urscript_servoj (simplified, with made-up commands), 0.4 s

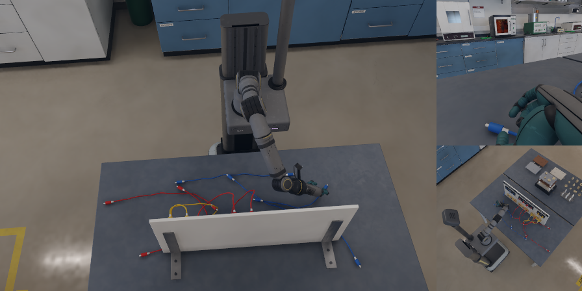R joints 5 57 22 80 52 51 -60, 492 266 41, -54 50 -68, 68 74 0, 14, tips 14 21 90, 14 58 91, 5 37 63. Torso joints 573. Base. Camera 1239 -153 1574, -54 0 -84, 6 100 -3
servoj([0.0834, 1.0016, 0.3903, 1.4033, 0.9085, 0.8981, -1.0537])
rq_move(210)
set_thumb([0.014, 0.021, 0.090])
set_index([0.014, 0.058, 0.091])
set_middle([0.005, 0.037, 0.063])
set_torso([0.573])
set_base([0.000, 0.000, 0.0000])

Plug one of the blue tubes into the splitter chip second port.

servoj([0.0740, 1.0271, 0.3847, 1.3766, 0.8948, 0.9088, -1.0572])
set_index([0.014, 0.059, 0.091])
